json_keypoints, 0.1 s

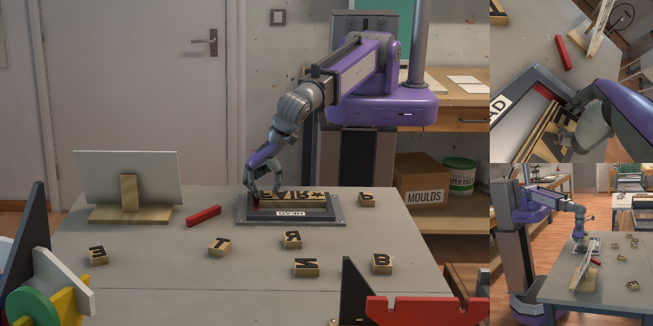R 524 -306 43, -1 21 -98, 4 -98 -21, 35, tips 16 23 121, 24 72 123, 7 73 123, -8 29 69, -17 31 59. Base. Camera 2043 -265 673, -94 -6 -34, -6 100 0
{"arm": {"points": [524.7, -331.5, 160.5, 523.0, -279.5, 49.0, 525.0, -332.9, 37.5], "thumb": [15.5, 22.8, 121.4], "index": [24.1, 71.6, 122.7], "middle": [6.6, 73.3, 122.6], "ring": [-7.9, 28.7, 68.6], "little": [-16.6, 30.5, 59.1]}, "base": [0.0, 0.0, 0.000]}

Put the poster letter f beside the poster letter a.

{"arm": {"points": [524.8, -328.9, 160.3, 523.0, -276.4, 49.0, 525.1, -330.6, 37.2], "thumb": [15.6, 22.6, 121.3], "index": [24.1, 72.2, 122.7], "middle": [6.7, 73.4, 122.6], "ring": [-7.9, 29.7, 70.7], "little": [-16.5, 30.5, 63.1]}, "base": [-0.1, -0.2, 0.000]}
